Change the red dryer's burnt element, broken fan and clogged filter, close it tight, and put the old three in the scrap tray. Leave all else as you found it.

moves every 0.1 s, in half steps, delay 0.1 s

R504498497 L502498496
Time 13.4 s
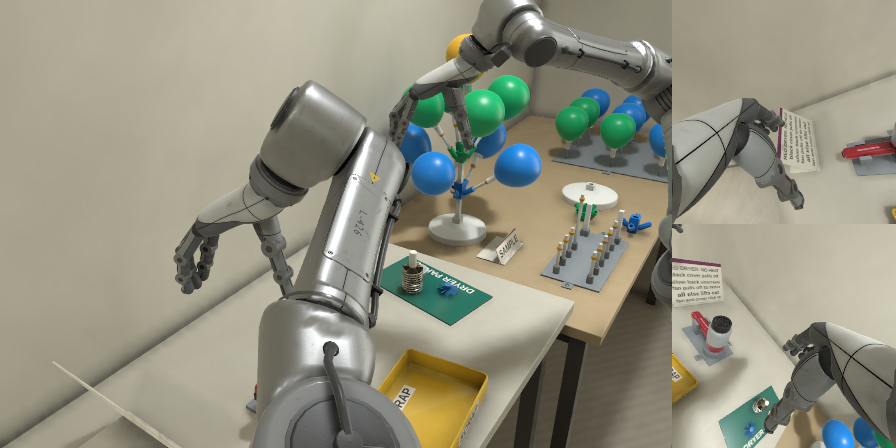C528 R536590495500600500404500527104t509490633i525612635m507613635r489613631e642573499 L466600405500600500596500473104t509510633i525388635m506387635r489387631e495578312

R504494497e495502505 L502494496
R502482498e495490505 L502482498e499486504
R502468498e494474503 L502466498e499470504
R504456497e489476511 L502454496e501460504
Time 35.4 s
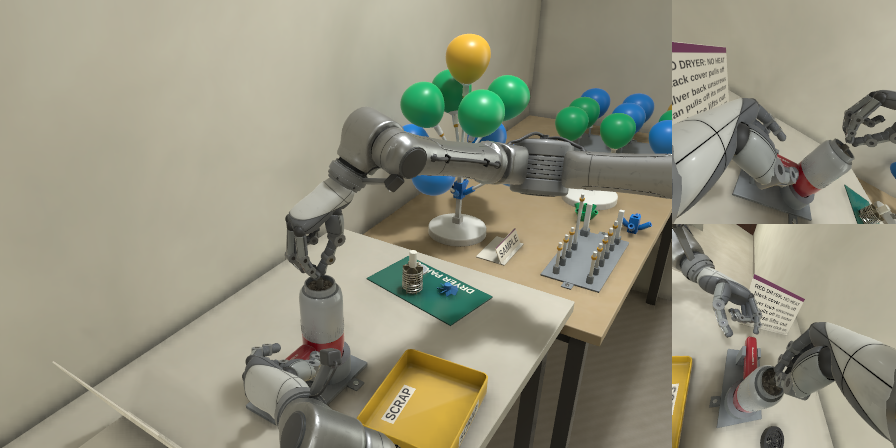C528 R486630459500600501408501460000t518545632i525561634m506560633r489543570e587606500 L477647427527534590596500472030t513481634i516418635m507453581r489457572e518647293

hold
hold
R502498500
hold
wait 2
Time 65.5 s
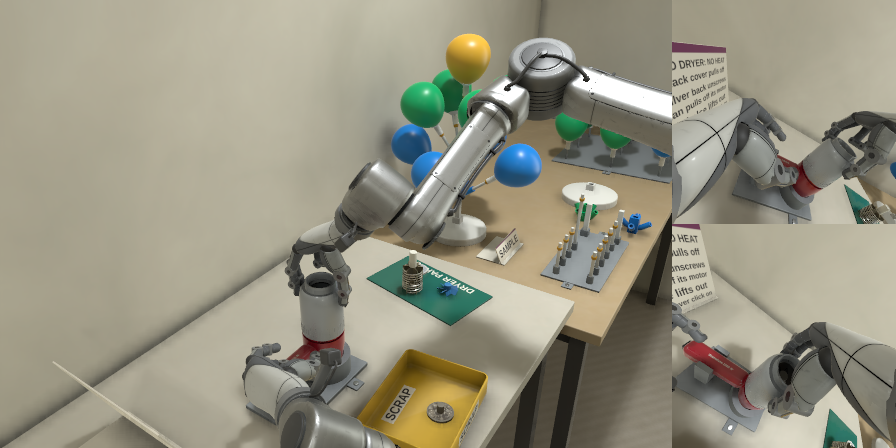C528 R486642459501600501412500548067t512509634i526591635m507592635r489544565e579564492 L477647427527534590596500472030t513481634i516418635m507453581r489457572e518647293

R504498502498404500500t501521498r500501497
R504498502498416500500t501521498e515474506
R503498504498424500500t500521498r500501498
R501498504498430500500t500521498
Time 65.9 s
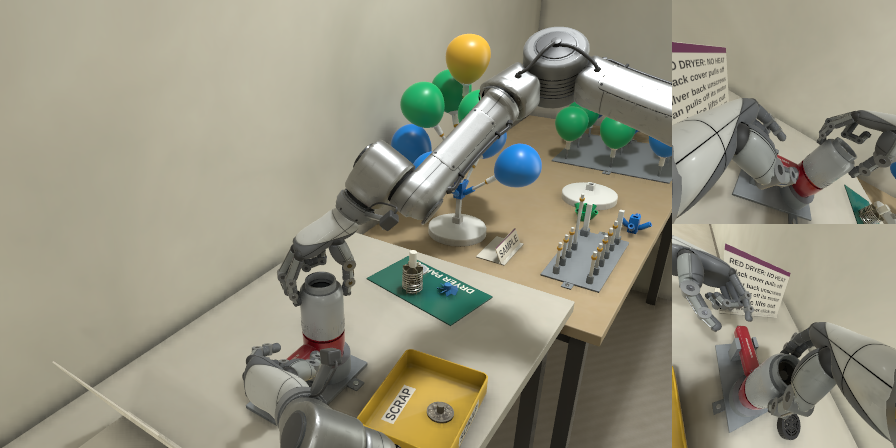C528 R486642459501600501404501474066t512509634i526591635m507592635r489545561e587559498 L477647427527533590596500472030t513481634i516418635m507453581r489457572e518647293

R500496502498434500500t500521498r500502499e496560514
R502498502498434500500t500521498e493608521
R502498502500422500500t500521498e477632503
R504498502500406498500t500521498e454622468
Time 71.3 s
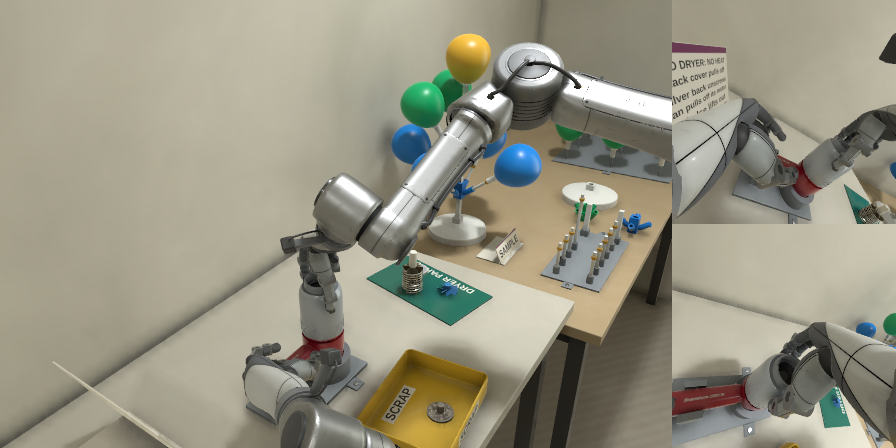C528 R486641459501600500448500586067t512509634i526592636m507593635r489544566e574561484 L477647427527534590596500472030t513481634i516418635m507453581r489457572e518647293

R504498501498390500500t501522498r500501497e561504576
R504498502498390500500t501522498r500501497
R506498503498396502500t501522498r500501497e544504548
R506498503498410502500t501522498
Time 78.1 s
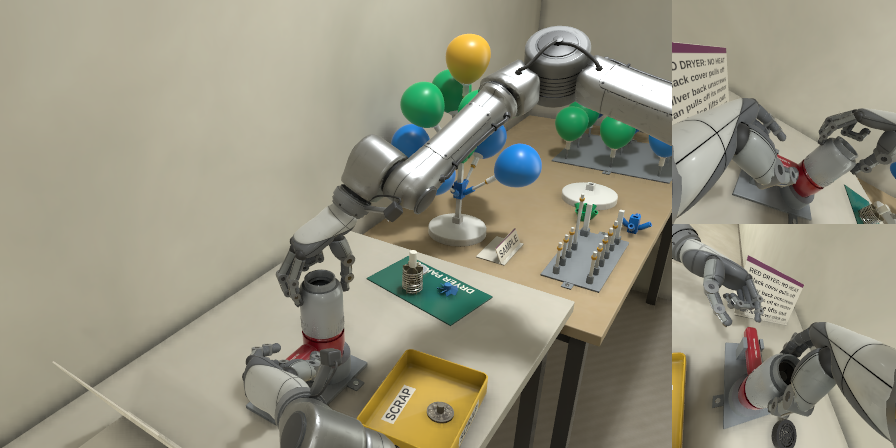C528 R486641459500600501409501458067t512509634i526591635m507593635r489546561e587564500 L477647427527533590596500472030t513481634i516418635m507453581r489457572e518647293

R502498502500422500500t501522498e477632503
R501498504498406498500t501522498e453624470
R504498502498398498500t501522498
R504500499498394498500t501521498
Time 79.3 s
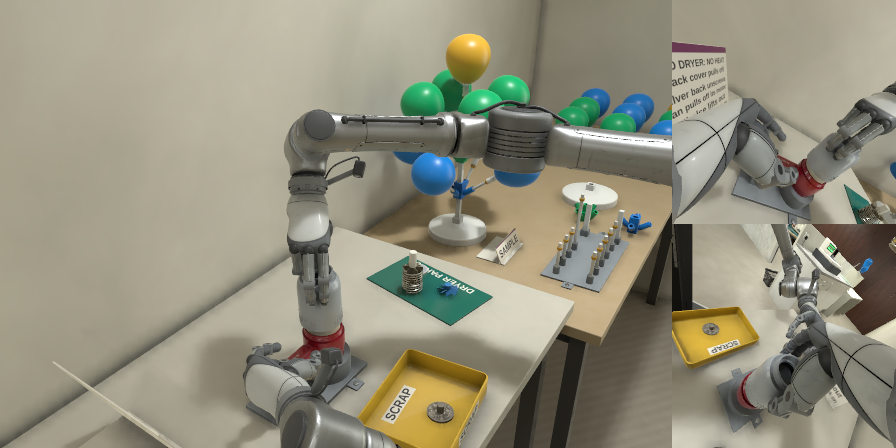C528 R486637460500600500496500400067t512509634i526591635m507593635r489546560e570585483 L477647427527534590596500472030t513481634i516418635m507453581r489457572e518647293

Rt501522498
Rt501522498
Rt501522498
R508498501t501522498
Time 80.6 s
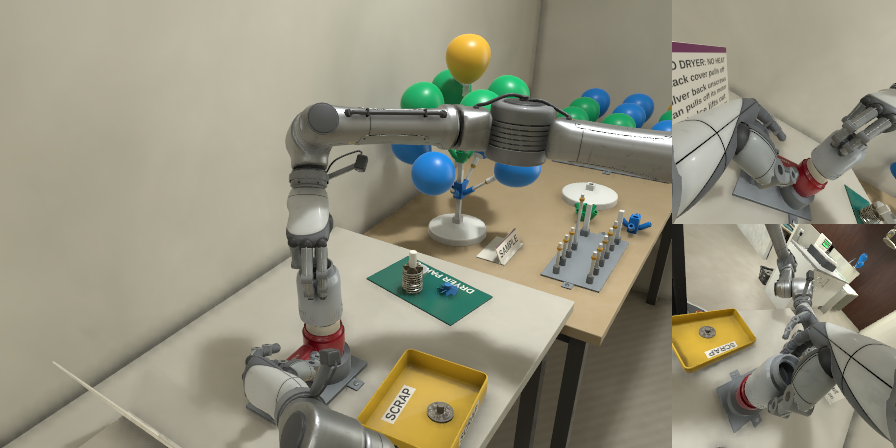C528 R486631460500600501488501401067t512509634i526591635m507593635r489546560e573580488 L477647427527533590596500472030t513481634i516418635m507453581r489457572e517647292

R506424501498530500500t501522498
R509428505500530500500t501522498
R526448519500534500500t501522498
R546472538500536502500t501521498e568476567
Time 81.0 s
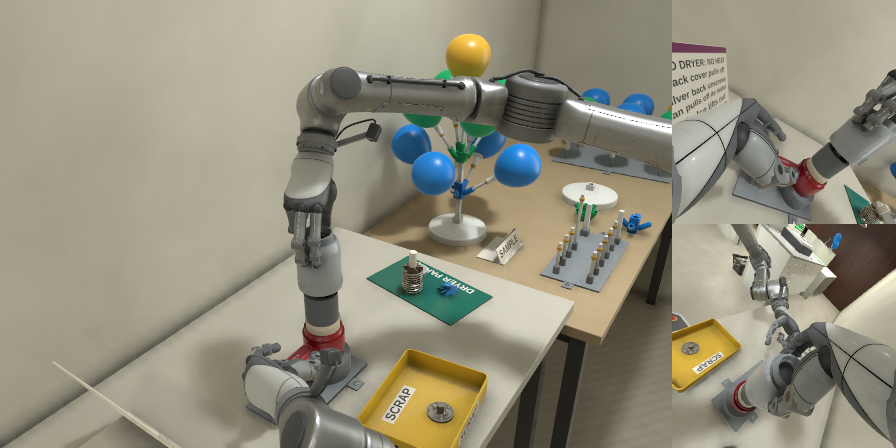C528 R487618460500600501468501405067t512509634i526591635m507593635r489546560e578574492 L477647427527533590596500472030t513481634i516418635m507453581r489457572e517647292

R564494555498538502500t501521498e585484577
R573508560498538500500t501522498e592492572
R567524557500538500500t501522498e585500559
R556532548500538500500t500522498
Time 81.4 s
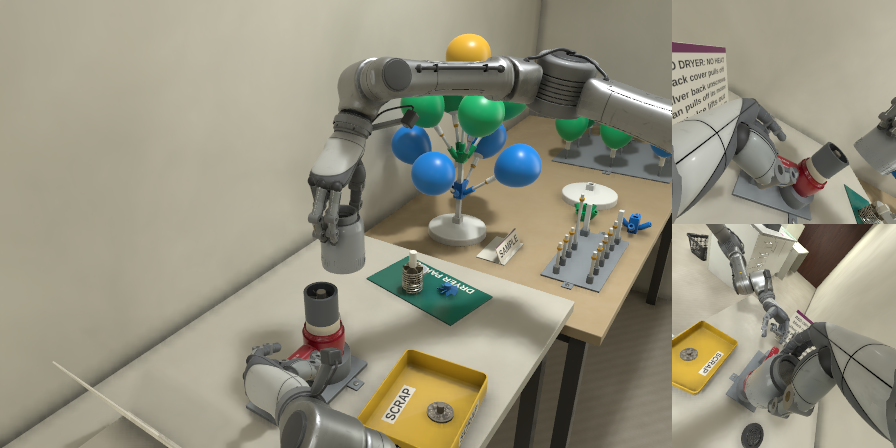C528 R498616470500600500443500418067t512509634i526591635m507593635r489546560e596570508 L477647427527534590596500472030t513481634i516418635m507453581r489457572e518647293

R546544536498538500500t500522498
R535556527498538500500t500521498
R522572517500536500500t500522498
R513584508500536500500t500522498
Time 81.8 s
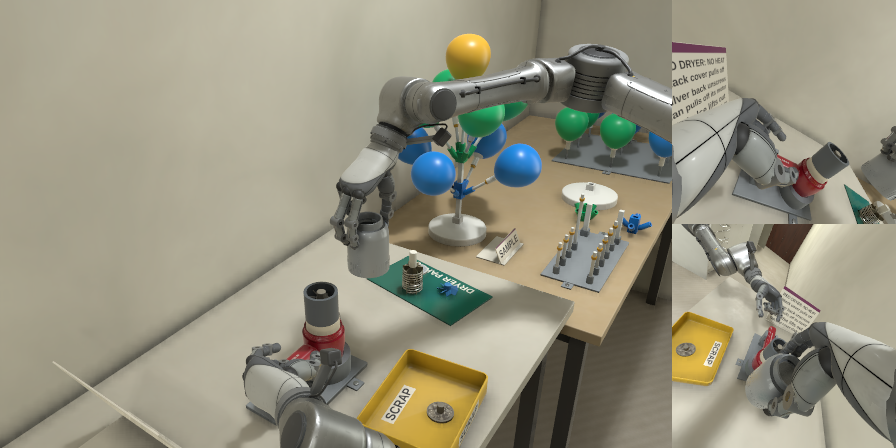C528 R508627479500600500420500440067t512509634i526591635m507593635r489546560e613572518 L477647427527534590596500472030t513481634i516418635m507453581r489457572e518647292

R508590503500538500500t500522498m501490499e507528507
R504594501500540500500t500522498
R502594498502538502500t500521498
R502592496502536502500t500521498
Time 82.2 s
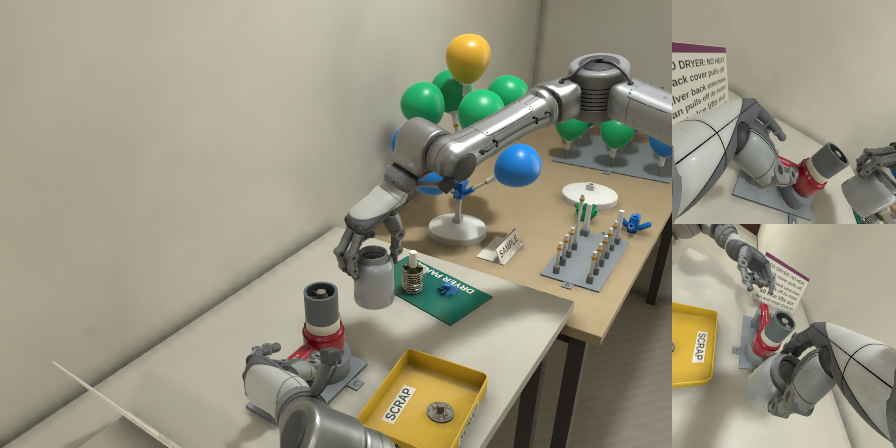C528 R509644480501600500407501462067t512509634i526591635m507593636r489546560e614577519 L477647427527534590596500472030t513481634i516418635m507453581r489457572e518647293

R502576498500530502500t500521498
R502560500500520500500t501521498
R500544500502510500500t501521498
R500532498t501521498
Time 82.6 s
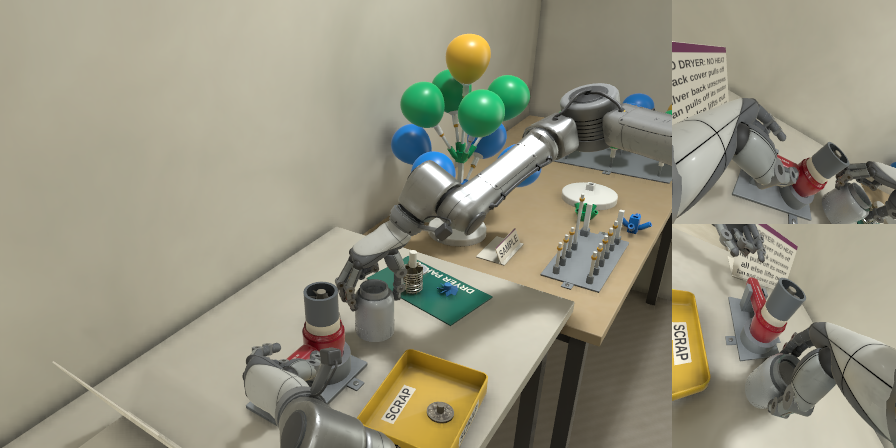C528 R509663480500600500401500484067t512509634i526591635m507593636r489546560e614593519 L477647427527534590596500472030t513481634i516418635m507453581r489457572e518647293

R502518498t501521498
Rt501521498
Rt501521498
Rt501521498
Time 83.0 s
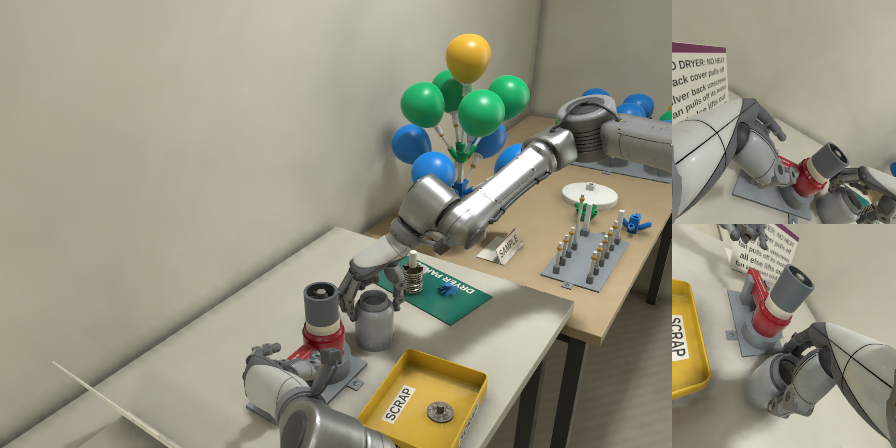C528 R509666480500600500401500484067t512509634i526591635m507593636r489546560e614595519 L477647427527534590596500472030t513481634i516418635m507453581r489457572e518647293

Rt501516499i498491500m500492499
Rt500505500i499497500m500497500
Rt500499500i500501500m500501500
hold
R502500500i500501500m500501500
Rt500499500i500501500m500501500
Rt500498500i500503500m500503500
Rt499494500i500508500m500507500r500499503
Rt499495500i500506500m500505500r500498506
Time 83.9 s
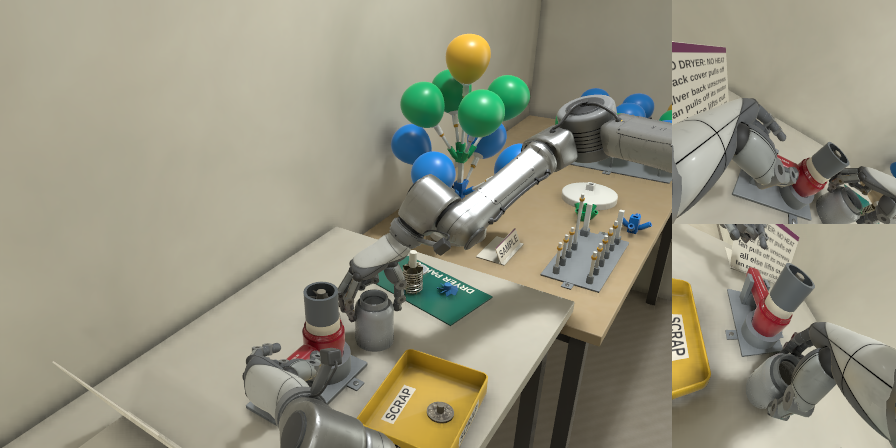C528 R509666480500600500401500484072t511506634i526594635m507595636r489546560e614595519 L477647427527534590596500472030t513481634i516418635m507453581r489457572e518647293

Rt500498500r500497507
R502494500r500498507
R502480500
R502462500i499500500r500500503
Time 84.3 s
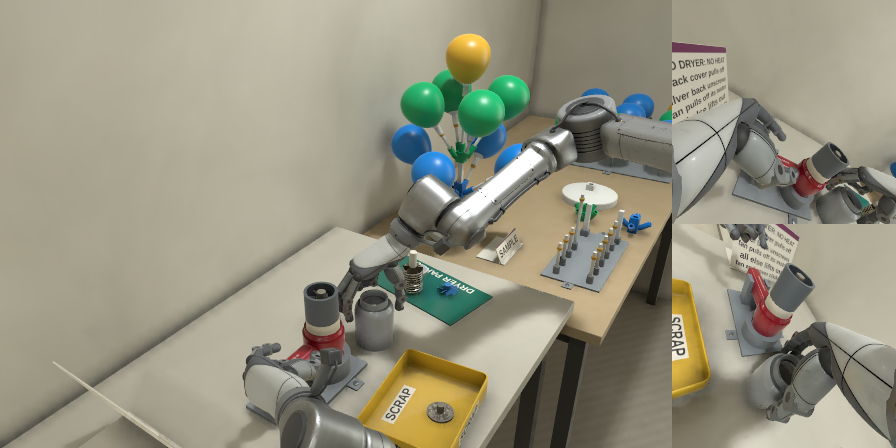C528 R509665480500600500401500484081t511502634i526600635m507600636r489543569e614594519 L477647427527534590596500472030t513481634i516418635m507453581r489457572e518647293

R502446498500502500500
R502432498500504500500m499500500e498456502
R500418498500510500500r500500501e500448502
R497410496500516500500e494446497
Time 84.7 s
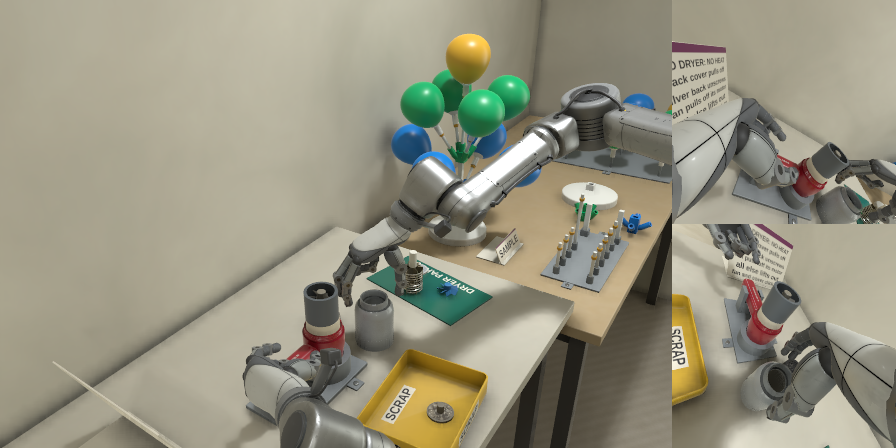C528 R509653480500600500401500487081t511502634i525600635m507600636r489543571e615585520 L477647427527534590596500472030t513481634i516418635m507453581r489457572e518647292

R484408482500520500500
R468414468500522500500
R450436451500524500500
R435458439500522500500
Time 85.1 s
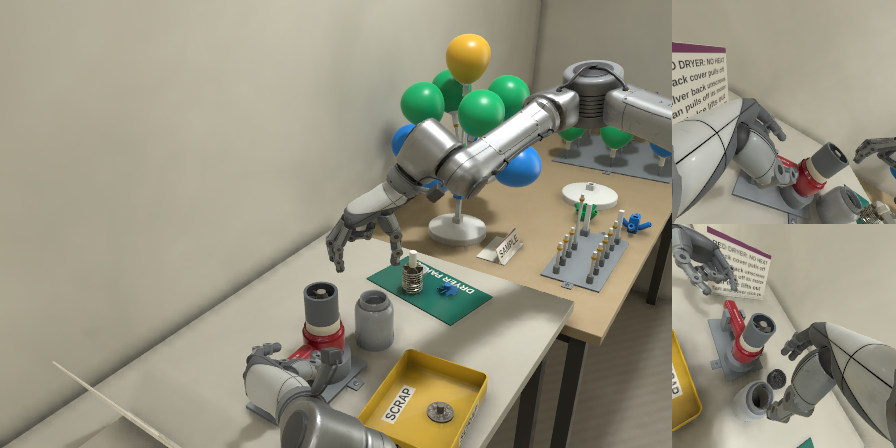C528 R504635475500600500400500502081t511502634i525600635m506600636r489543571e607576515 L477647427527534590596500472030t513481634i516418635m507453581r489457572e518647293

R430472435500520500500e410486444
R431484437500520500500
R452510453502520502500
R472534470502516502500
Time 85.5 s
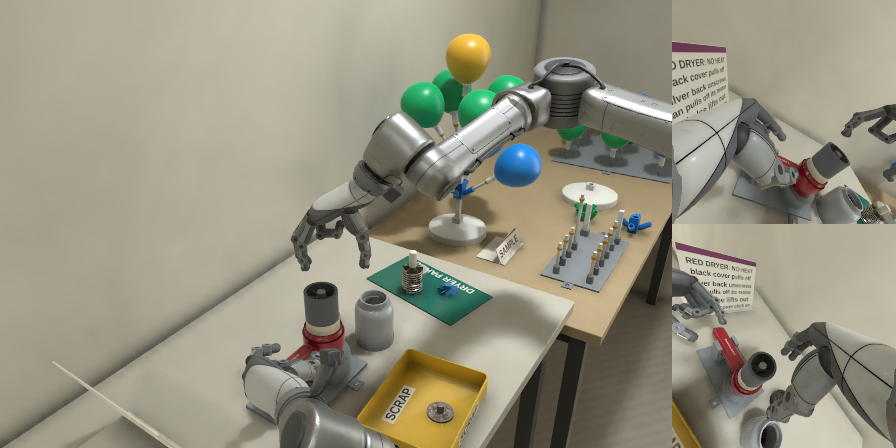C528 R490630463501600500401501516081t511502634i525600635m506600636r489543571e593574507 L476647427527533590596500472030t513481634i516418635m507453581r489457572e518647293

R489542489500510502500
R500540498
R504534502
R504530501
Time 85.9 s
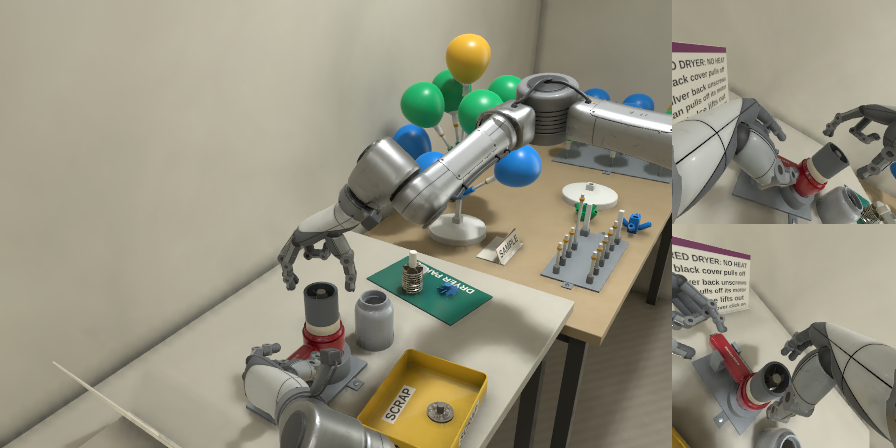C528 R486639460500600500403500524081t511502634i525600635m506600636r489543571e587581502 L477647427527534590596500472030t513481634i516418635m507453581r489457572e518647293

R502516500
hold
R504498501
hold
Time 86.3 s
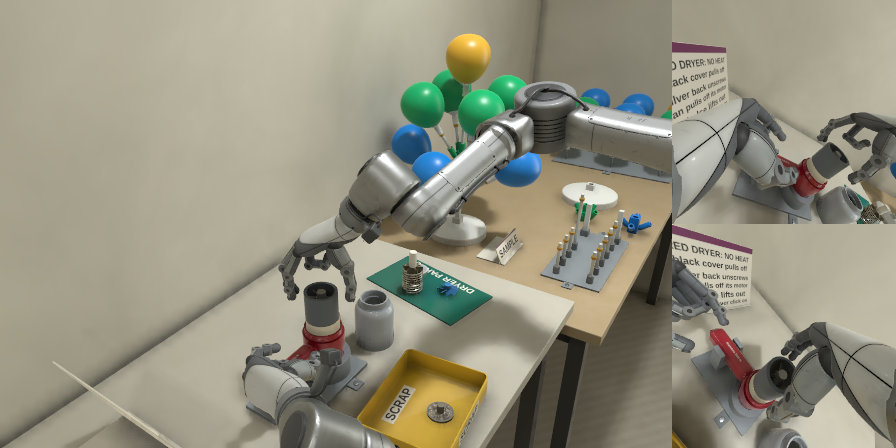C528 R486642460500600500403500524081t511502634i525600635m506600636r489543571e587583503 L477647427527533590596500472030t513481634i516418635m507453581r489457572e518647293

Rt500501500i500497500m500498500
Rt501505500i500494500m500495500
Rt501508500i500491500m500492500
Rt502510500i500490500m500490500
Rt502511500i500489500m500489500
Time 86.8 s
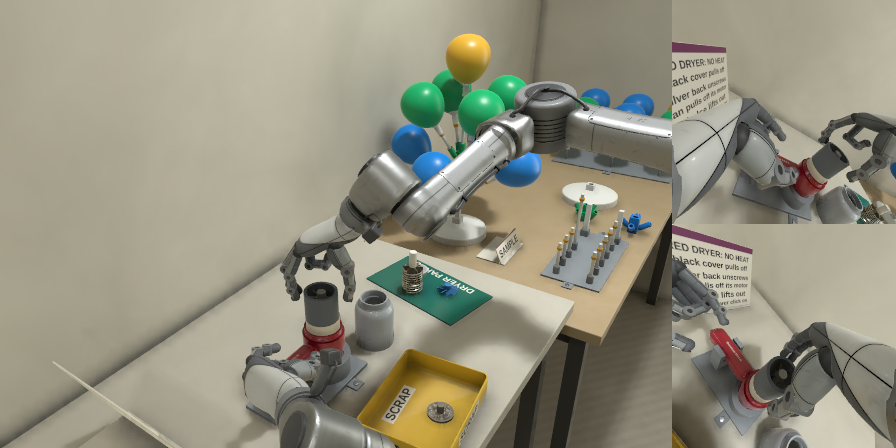C528 R486642460500600500403500524065t512510634i525590635m506592636r489543571e587583503 L477647427527533590596500472030t513481634i516418635m507453581r489457572e518647293

Rt502511500i500489500m500489500
Rt502510500i500490500m500489500
Rt500498500i500501500m500495500
Rt500506500i500498500m500498499r500500499
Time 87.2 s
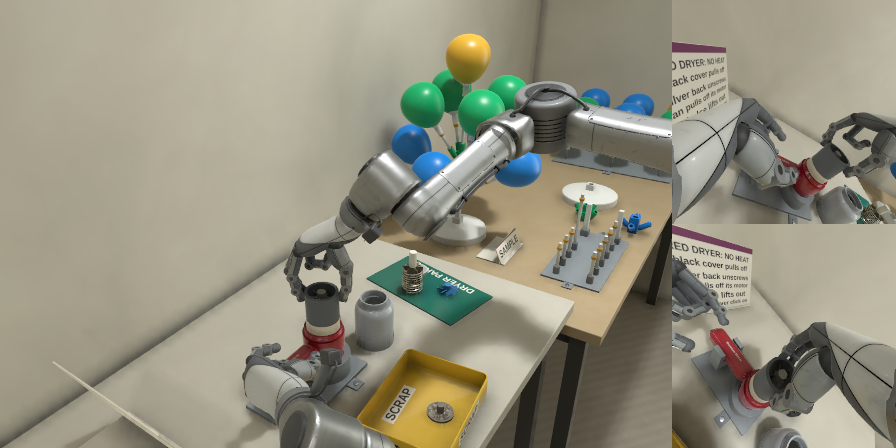C528 R486642460500600500403500524052t513515634i526583636m506583636r489543571e587583503 L477647427527533590596500472030t513481634i516418635m507453581r489457572e518647293

Rt501515498i499494499m500496498r500500497
R504496501t502522496i499490498m500492497
R504480501t501520496r500500497
R502458500t501521496i499488498m500489497r500500497
R502440498t501521497r500500497e499460496
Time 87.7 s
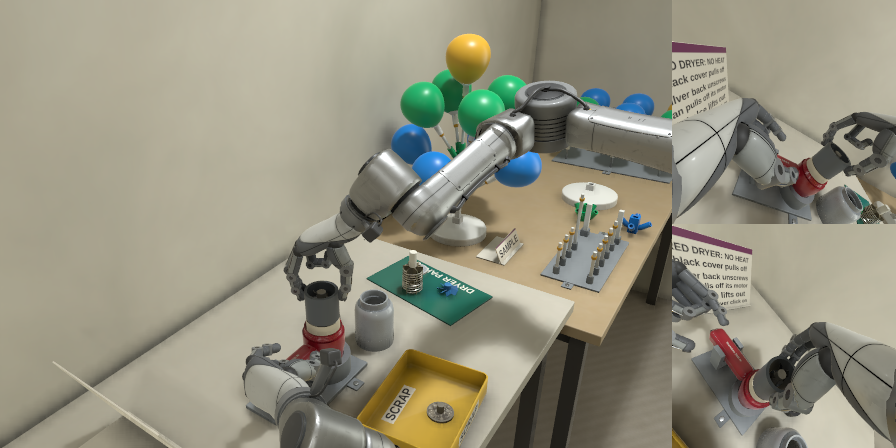C528 R486640460500600500403500524050t513517634i526584635m506583635r489543568e587581503 L477647427527534590596500472030t513481634i516418635m507453581r489457572e518647293

R502430500t501521497r500500497e501452496
R504428502t501521497r500501497
R499430506500504500500t501521497r500501497
R476450529500510500500t501521497r500501497
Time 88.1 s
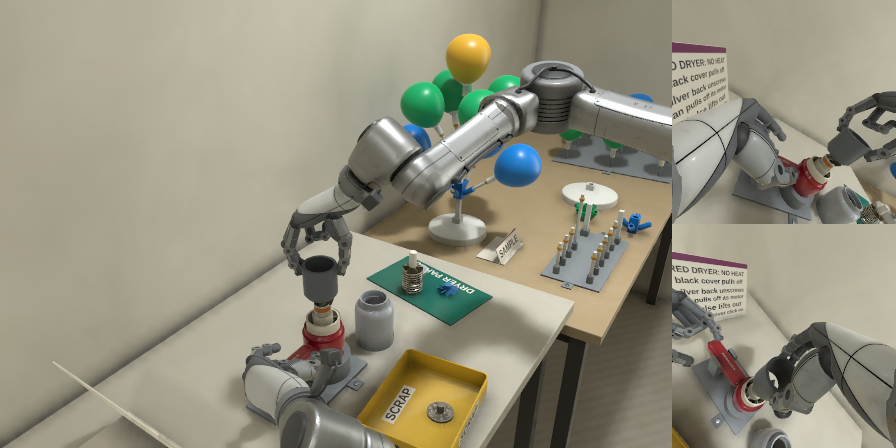C528 R486626460500600500403500524050t513517634i526583635m506582635r489544564e588571502 L477647427527533590596500472030t513481634i516418635m507453581r489457572e518647293

R452476556500514500500t501521497m500490498r500501498
R436502572500516500500t501522496r500501498e469508472
R434518578502516500500t501522496r500502499e464520467
R436534574502516500500t501522496e460534463
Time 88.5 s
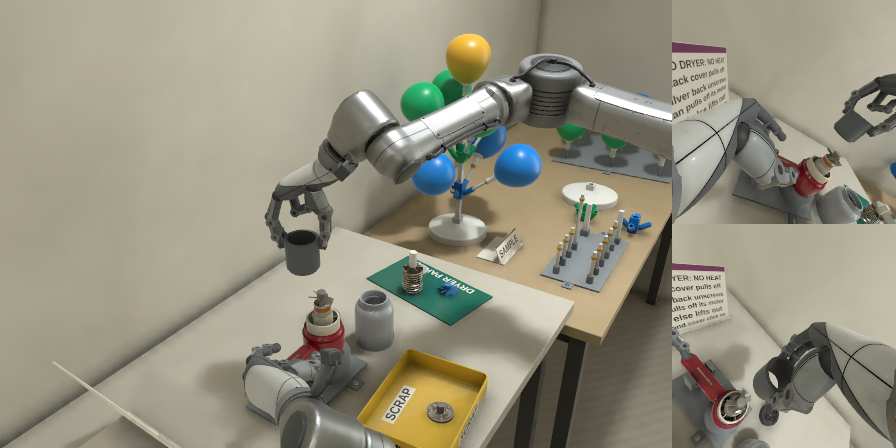C528 R475622472501600499406501534050t513516634i526583635m506582635r489545561e582572497 L477647427526534590596500472030t513481634i516418635m507453581r489457572e518647293

R443550567502518502500t501521496e461544461
R459574551502518502500t501521496e464550463
R473592535502518502500t501521496
R488602519502516502500t501521496
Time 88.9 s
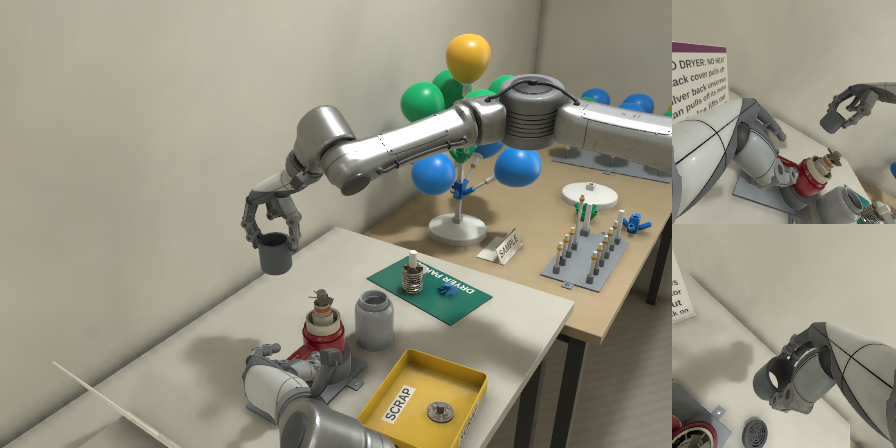C528 R464632484501600499410501544050t513517634i526583635m506582635r489546561e576578491 L477647427526534590596500472030t513481634i516418635m507453581r489457572e518647293

R499606506502516502500t501521496
R504606501502514502500t501521496
R504600501502514502500t501521496e485562472
R504580499502510502500t501521496
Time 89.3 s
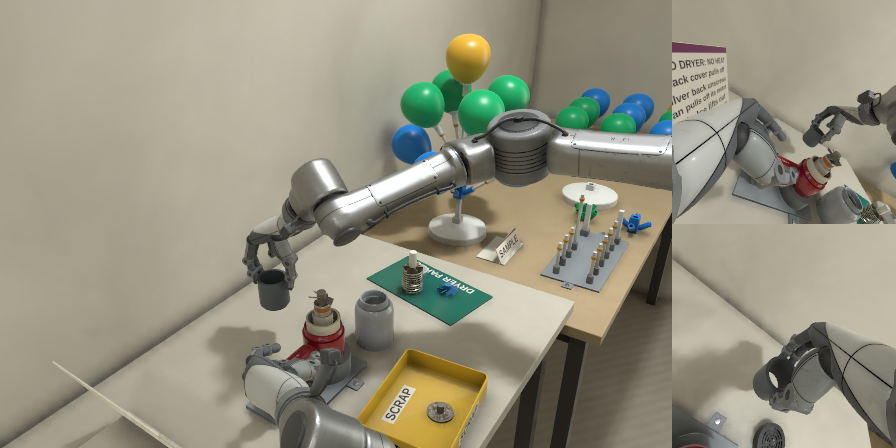C528 R462654486501600500416501555050t513517634i526583635m506582635r489546561e573592486 L477647427527534590596500472030t513481634i516418635m507453581r489457572e518647293

R504556499500506502500t501521496
R504540501t501521497
R504530499t501521497
R504516501t501521497
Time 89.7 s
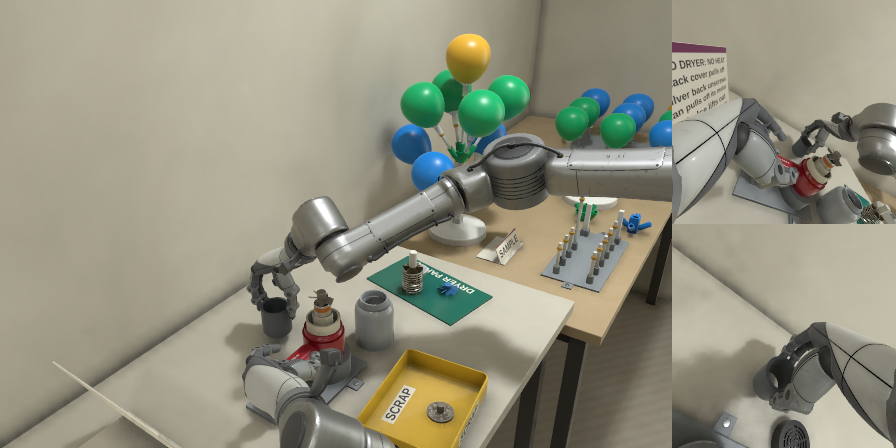C528 R462670486500600500419500559050t513516634i526583635m506582635r489546561e571602483 L477647427527534590596500472030t513481634i516418635m507453581r489457572e518647293

Rt501522496
Rt501522496
Rt501521496
Rt501516498i499491499m500492498
Rt500505500i500497500m500497500
Rt500499500i500501500m500501500
hold
Ri500501500m500501500
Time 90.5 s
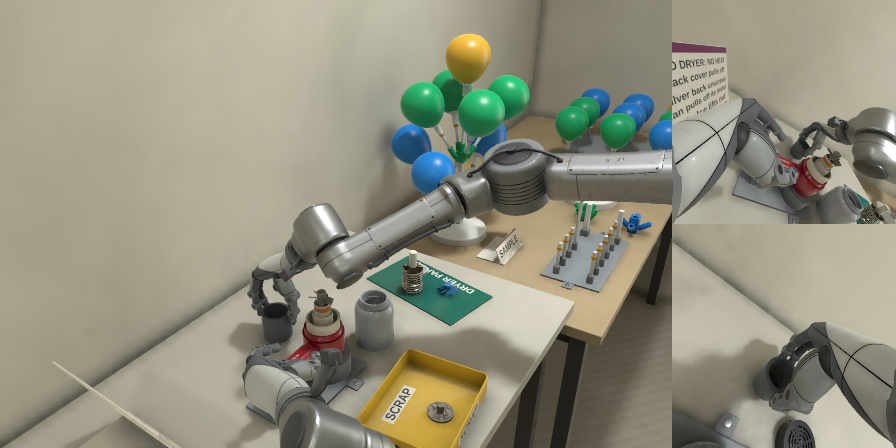C528 R462671486500600500419500559053t513515634i526584635m506583636r489546561e571602482 L477647427527533590596500472030t513481634i516418635m507453581r489457572e518647293

Rt500499500i500501500m500501500
Rt500498500i500503500m500503500
Rt499494500i500507500m500508500r500499503
Ri500507500m500508500r500498506
Rr500497507
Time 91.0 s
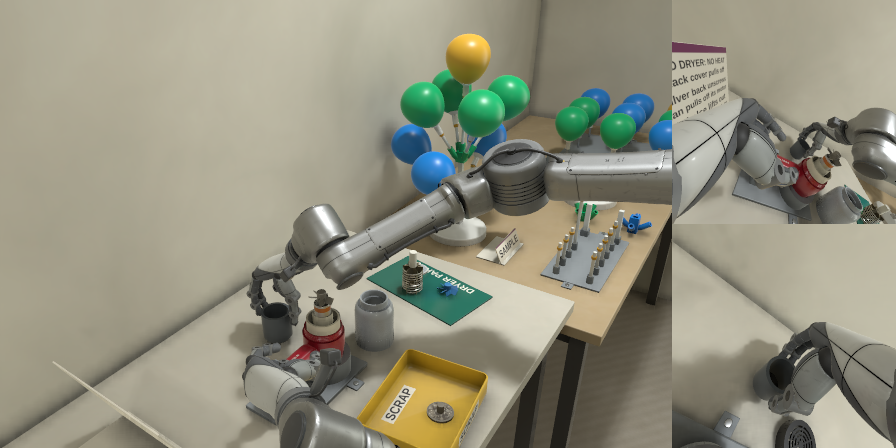C528 R462671486500600500419500559065t512510634i526591635m507591636r489545564e571602482 L477647427527533590596500472030t513481634i516418635m507453581r489457572e518647293

Rt500499500r500499506
Rr500499505
R504494501r500500503
R504476499
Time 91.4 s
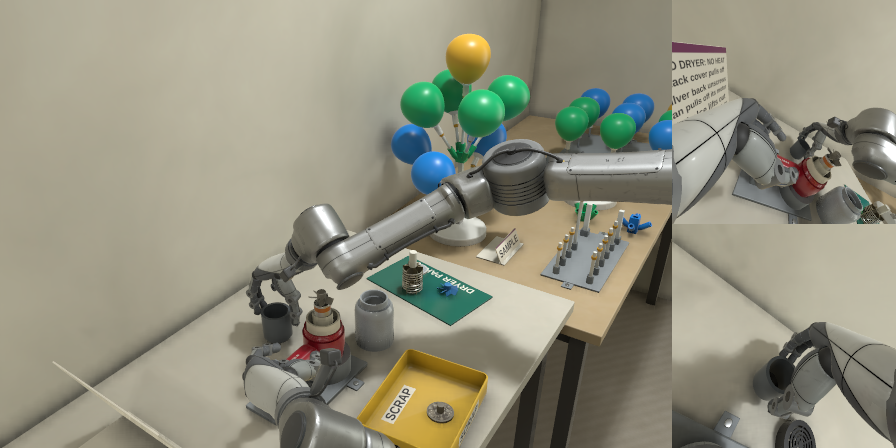C528 R462671486500600500419500559068t512509634i526592635m507593636r489543571e571602483 L477647427527533590596500472030t513481634i516418635m507453581r489457572e518647293

R504456499500504500500
R504446501500516500500
R504442501500528500500e480470481
R502442498500536500500e476468471
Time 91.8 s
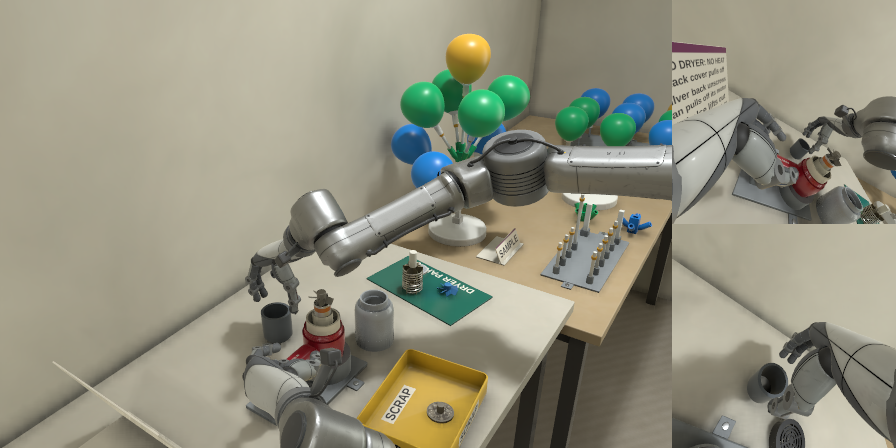C528 R462662486500600500424500565068t512509634i526592635m507593636r489544571e571598483 L477647427527533590596500472030t513481634i516418635m507453581r489457572e518647293

R504442499500538500500
R506444497500538500500
R509446495500540498500
R511450491502540498500
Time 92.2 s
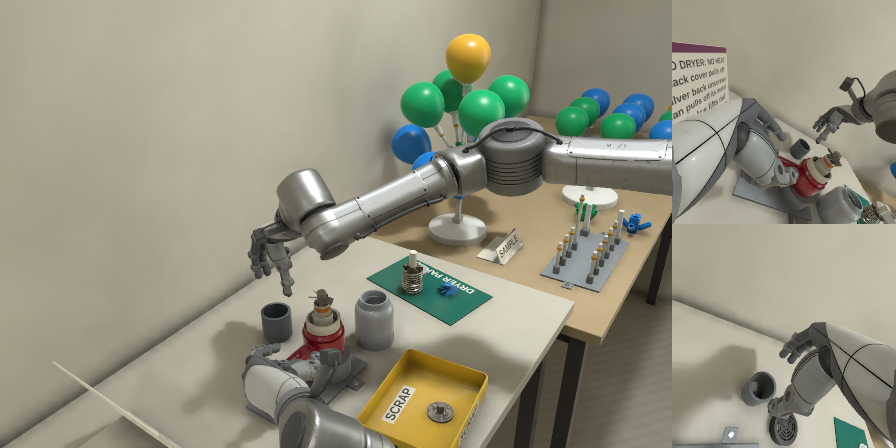C528 R463649486500600500449500586068t512509634i526592635m507593636r489544571e566590477 L477647427527534590596500472030t513481634i516418635m507453581r489457572e518647293

R516456486502538500500
R518458482500538500500
R523464479500540498500
R527468475500540498500e480482455
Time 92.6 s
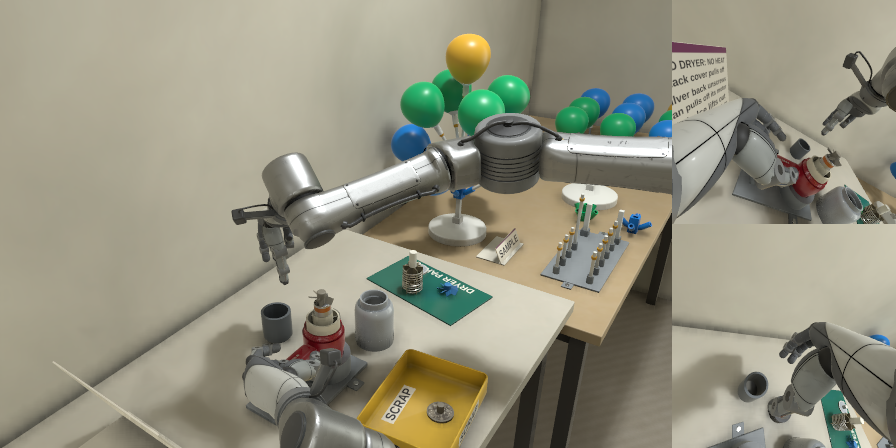C528 R466640482500600500476500597068t512509634i526592635m507593636r489544571e563586470 L477647427527534590596500472030t513481634i516418635m507453581r489457572e518647293

R530470470500540500500
R535474466500538500500
R537480462500538498500 L503500504
R537480460500540498500e487490462 L508500519502500500500
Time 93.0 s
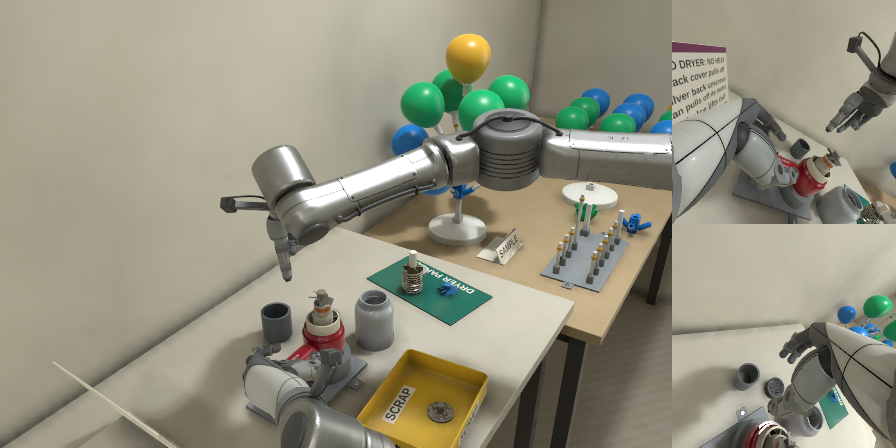C528 R471636476499600500501500600068t512509634i526592635m507593636r489544571e561583467 L477647427527533590596500472030t513481634i516418635m507453581r489457572e518646293

R539482461500540498500e488476464 L514502536504500499500
R539482461500538498500e488468464 L517502555506500499500
R541480461498540498500e492462465 L520502565506500499500
R539482461498540498500e493466461 L524506568508500499500
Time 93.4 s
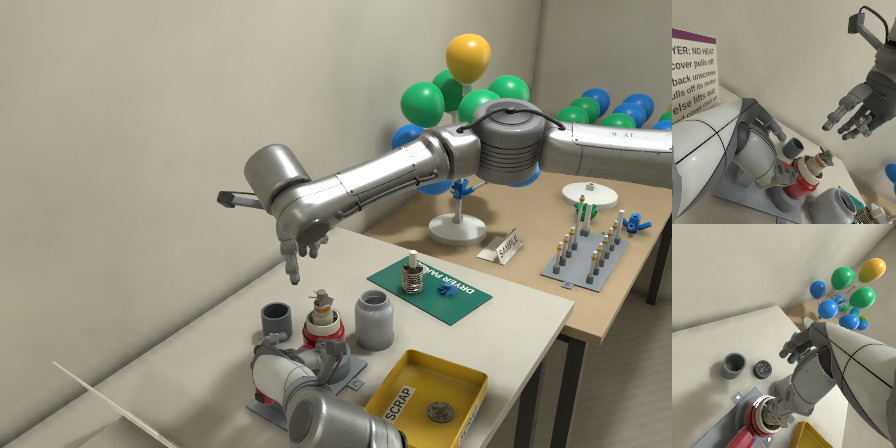C528 R479632468499600501530500595068t512509634i526592635m507593636r489544571e560578462 L479647436527530591596500472030t513481634i516418635m507453581r489457572e518652300

R537488462498540498500e491472457 L524506568508500499500
R530502470500540498500e490484450 L522504567508500497500
R523514479500538498500e489500446 L522506565508500497500
R516524488498530500500e484514452 L519504557506498499500
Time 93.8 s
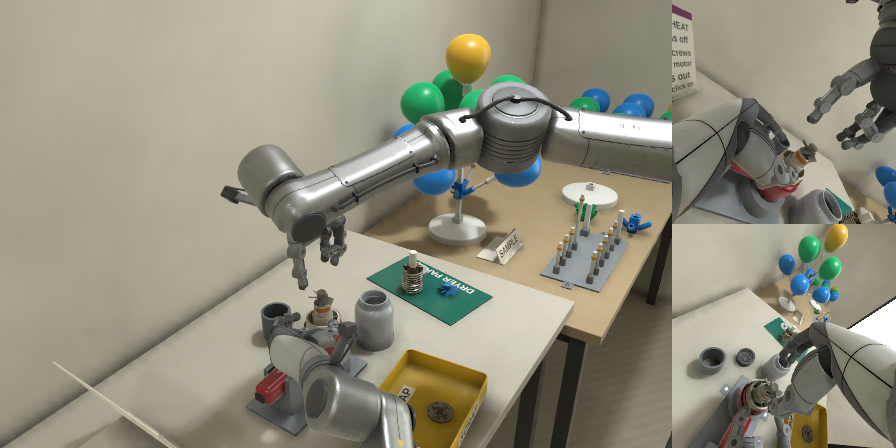C528 R485632460500600501560499580068t512509634i526592635m507593636r489544571e557571453 L484649452528523593596500471030t513481634i516418635m507453581r489457572e523662318

R511530495498522500500e489522458 L515504542504498499500
R506518499 L509500523
L505498507502500500500
R506500499500500500500
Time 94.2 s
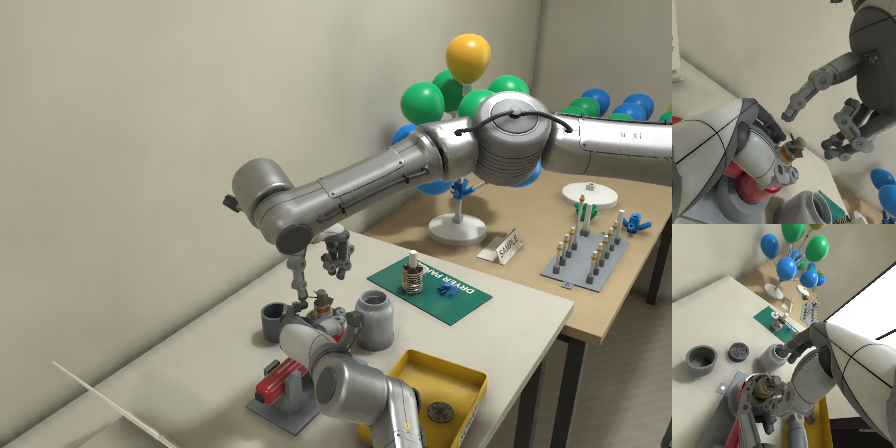C528 R486636459500600500567500574068t512509634i526592635m507593636r489544571e556573448 L486650458528521594596500472030t513481634i516418635m507453581r489457572e525666325

hold
R506498501
hold
L504498501
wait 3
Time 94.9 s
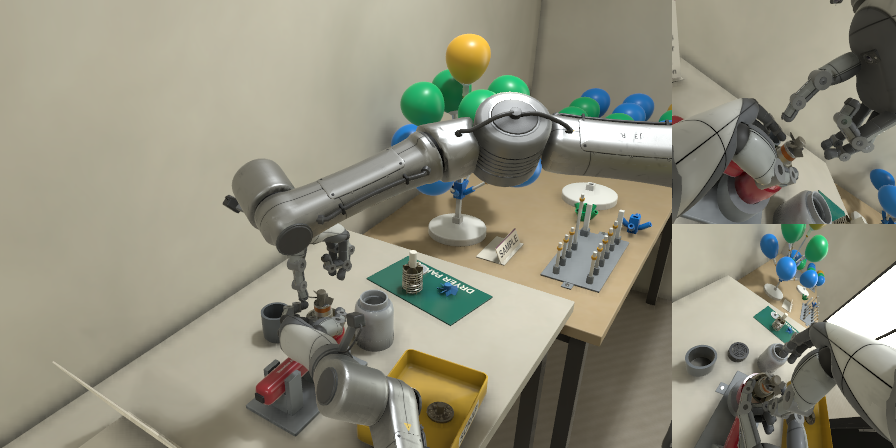C528 R486636459500600500567500574068t512509634i526592635m507593636r489544571e556573448 L486650458528521594596500472030t513481634i516418635m507453581r489457572e526666325

Rt501503500i499496500m500496500 Lt501496500i500503500
Rt501507500i499492500m500493500 Lt501495500i500505500
Rt502509500i500490500m500490500
Rt502511500i500489500m500489500 Lt501496500i500505500
Rt502510500i500489500m500489500 Lt501497500i500505500
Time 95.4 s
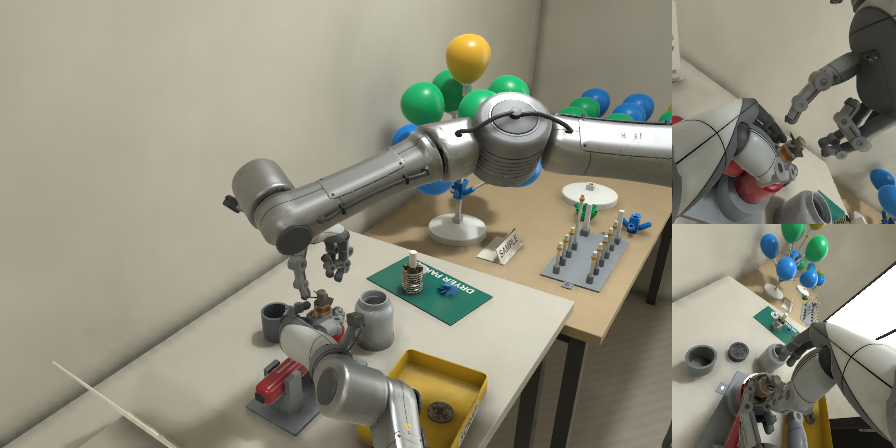C528 R486636459500600500567500574048t513518634i526582635m507582636r489544571e556573448 L486650458528521594596500472022t514476634i517423635m507453581r489457572e526666325

Rt502510500i500490500m500489500 Lt501497500i500505500
Rt501508500i500496500m500495500 Lt501497500i500505500
Rt500503500i500497500m500496500 Lt501497500i500505500
Rt500503500 Lt501496500i500505500
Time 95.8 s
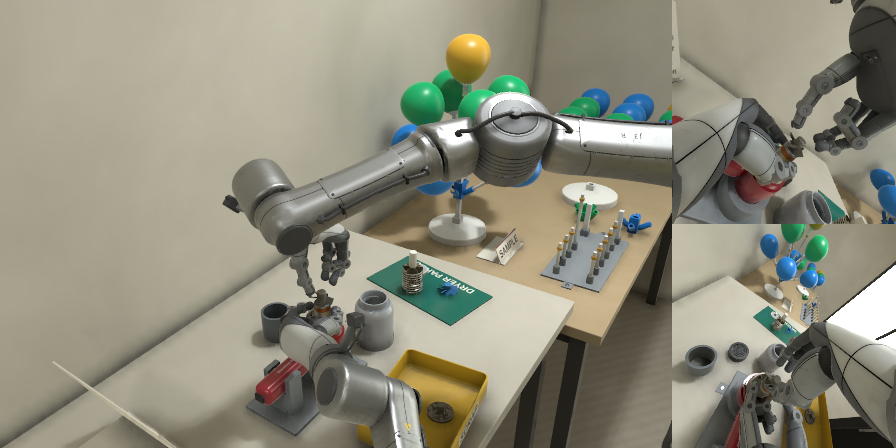C528 R486636459500600500567500574029t515527634i526573635m506573636r489544571e556573448 L486650458528521594596500472016t515473634i517428636m507453581r489457572e526666325

Rt500503499i500497500m500496499 Li500505500
Rt501515496i499492498m500492497r500500498 Lt500499500i500502500
Rt499500500i500499500m500500499r500500501 Lt501486496i502515495m500500498r500500498
Rt499497502i500502501m500503501r500500501 Lt503472490i505528488m500500496r500500497
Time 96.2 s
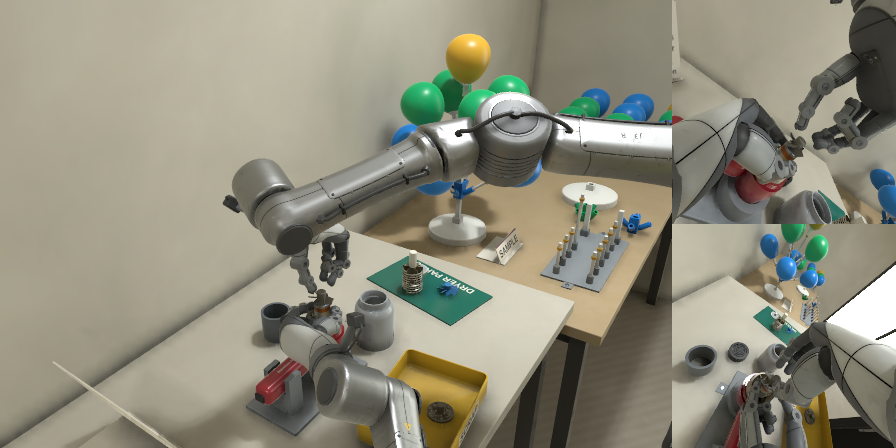C528 R486636459500600500567500574014t516536632i525567634m506567634r489544570e556573448 L486650458528521594596500472013t515471634i517431636m507453580r489457571e526666325

Rt499493502 Lt504461483i507537481r500500497
Lt504463484m500500497r500500497
L502500500t505460481i501538478m500500497r500500497
Lt505463484i505536481m500500497r500500497
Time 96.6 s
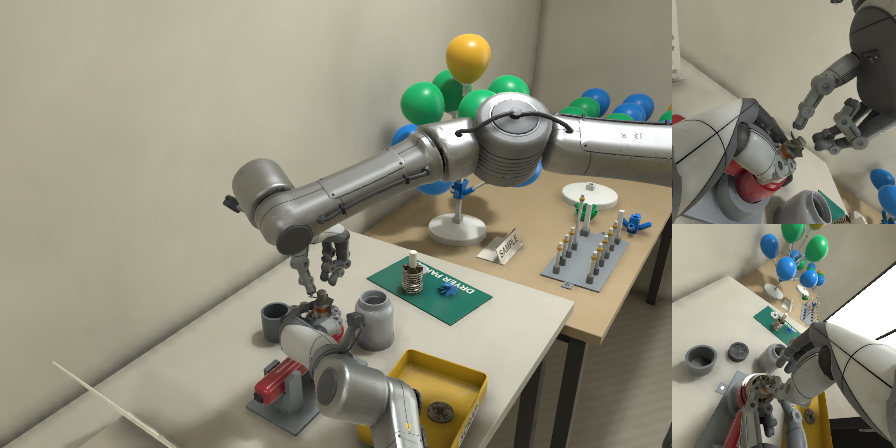C528 R486636459500600500567500574025t515530634i525571636m506571635r489544571e556573448 L486650458528521594596500472010t515469633i518433635m507453576r489457568e526666325

L502500500t504470489i505529487m500500497r500500497
Lt503474491i504526489m500500497r500499497
Lt504469488i506530487m500500497r500499497
Lt504465485i506533484m500500497r500499497
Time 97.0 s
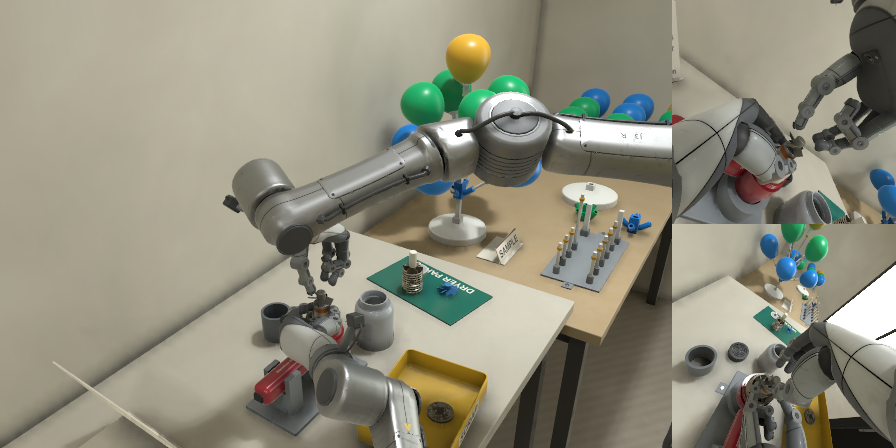C528 R486636459500600500567500574026t515529634i525571636m506571635r489544571e556573448 L486650458528520594596500472011t515470634i517433635m507453572r489456564e526666325

Lt505461483i508537481m500500497
Lt505459481i508538479m500499497r500499498
Lt505460481
Lt505460481m500499499r500498499
R504500499500496500500 Lt505460481
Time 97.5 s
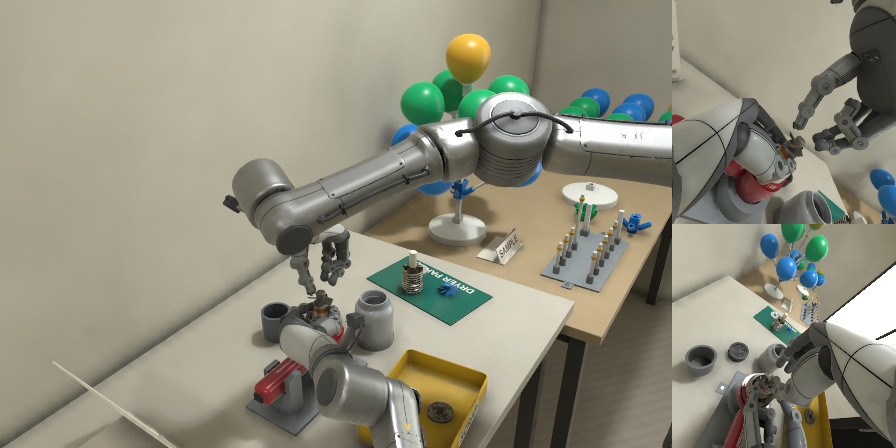C528 R486636459500600500567500574026t515529634i525571636m506571635r489544571e556573448 L486650458528520594596500472011t515469633i517433635m507452568r489455561e526666325

R504504497500490500500 Lt505460481
R506508497500490502500 Lt505460481
R506514501 Lt505460481i508539479
R504516502500498500500 Lt505460481
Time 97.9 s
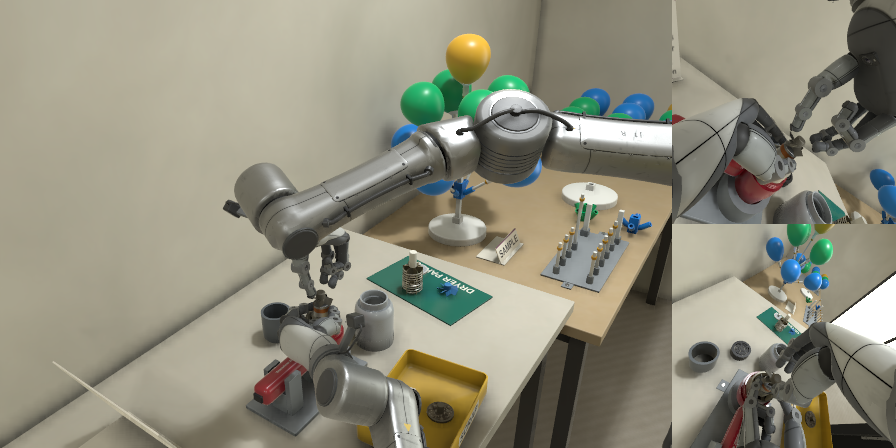C528 R486637459500600500563500577026t515529634i525571636m506571635r489544571e557572450 L486650458528520594596500472011t515469633i517433635m507452568r489453560e526666325

R504518499 Lt505460482
R504512499 Lt505460482
Lt505460481
Lt505460481
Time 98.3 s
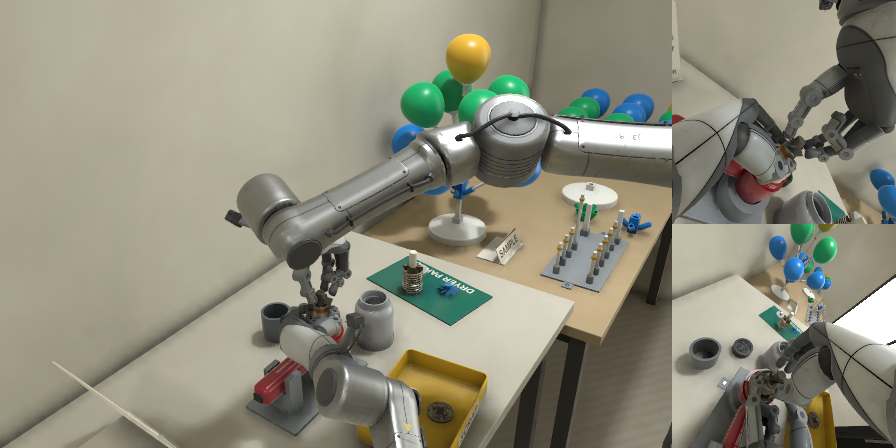C528 R486641459500600500563500578026t515529634i525571636m506571635r489544571e557574450 L486650458528520594596500472011t515469633i517433635m507452568r489453560e526666325

R506498501 Lt505460481
Lt505460481
Lt505460481
R504498501t501504500i500495500m500496500 Lt505460481
